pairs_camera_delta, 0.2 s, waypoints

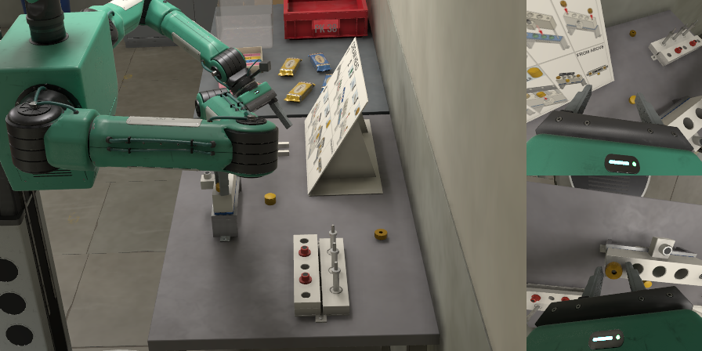R -98 22 2072, 5 86 50, -26 -47 84, 42. L 34 -115 2241, 59 81 -4, -62 42 -66, 81. Base. Camera 1195, -5 -86 -51

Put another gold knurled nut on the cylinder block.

R: position x=+0 y=-5 z=-4 rotation rx=+0.2 ry=-0.7 rz=-0.2 | L: position x=+22 y=+33 z=-37 rotation rx=+4.8 ry=+2.9 rz=+7.0 grip=-29 | base forward=+0 left=+0 turn_left=+0.0
